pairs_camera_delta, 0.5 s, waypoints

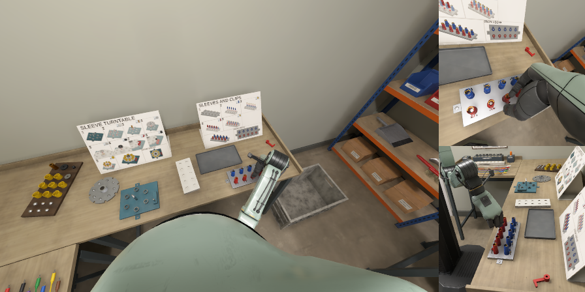R 191 142 887, -31 69 66, 44 -51 74, 10, tips 19 36 149, 21 77 151, 8 52 90, -13 48 80. Base. Head -17 52. Camera 884, 0 -62 -79

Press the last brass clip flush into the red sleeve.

position x=-1 y=+8 z=+10 rotation rx=+0.0 ry=+0.0 rz=-0.1 grip=+1 thumb thumb_x=+0 thumb_y=+0 thumb_z=+0 index index_x=+0 index_y=+0 index_z=+0 middle middle_x=+0 middle_y=+0 middle_z=+0 ring ring_x=+0 ring_y=+0 ring_z=-1 | base forward=+0 left=+0 turn_left=+0.0
